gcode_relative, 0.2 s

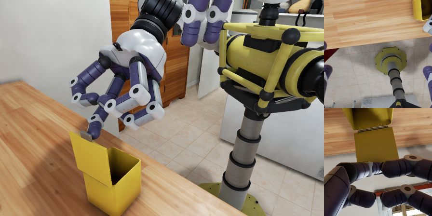R 779 422 1135, 52 57 -64, -65 75 14, 0, tips 0 0 234, 29 18 173, -29 18 174, -29 -18 174. L 538 563 1324, 0 0 -100, 47 -88 0, 202, tips 29 117 235, 29 -117 234, -29 -117 234, -29 117 234. Camera 745 774 1355, -25 -86 -45, -97 26 4

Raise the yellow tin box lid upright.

T1 G91 G1 X-10.7 Y-14.6 Z2.9
